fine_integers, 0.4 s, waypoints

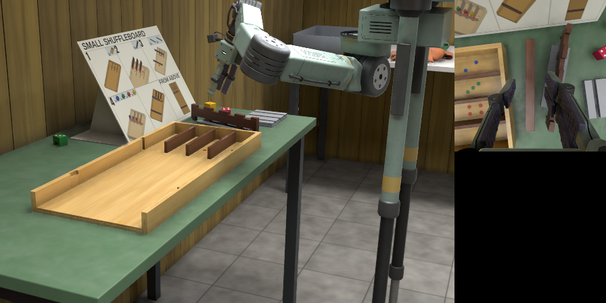R 651 -2 147, 37 -4 -93, -11 -99 0, 46. Base. Camera -140 1724 543, 38 -87 -30, -91 -41 1
65119,-211,14708,30585,-1683,5979,4639,0,0,0

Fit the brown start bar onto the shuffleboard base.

65154,-268,3468,30583,-1671,5977,4640,-4,1,0
